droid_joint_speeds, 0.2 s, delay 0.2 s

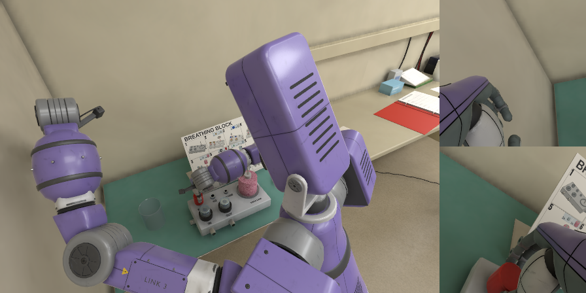R joints 70 35 -79 104 29 -98 103, 480 -145 100, 0 1 -100, 78 -62 -1, 35, tips 15 22 124, 24 72 125, 6 71 125, -10 43 56. L joints 104 24 -46 66 51 -101 26, 598 176 485, 0 0 -100, -100 1 0, 12, tips 17 -28 106, 17 -66 108, 6 -43 74, -10 -41 66. Torso joints 530. Base. Camera -41 357 910, 48 -63 -61, -82 -56 -7

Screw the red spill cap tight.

[0.01, 0.12, -0.04, 0.11, -0.02, 0.23, -0.24, 0.59, 0.000, -0.006, 0.000, 0.002, 0.011, 0.000, 0.000, 0.010, 0.000, 0.000, 0.000, 0.000, 0.00, 0.00, 0.00, -0.01, 0.00, 0.01, -0.01, 0.87, 0.000, 0.000, 0.000, 0.000, 0.000, 0.000, 0.000, 0.000, 0.000, 0.000, 0.000, 0.000, 0.000, 0.000, 0.000, 0.00]
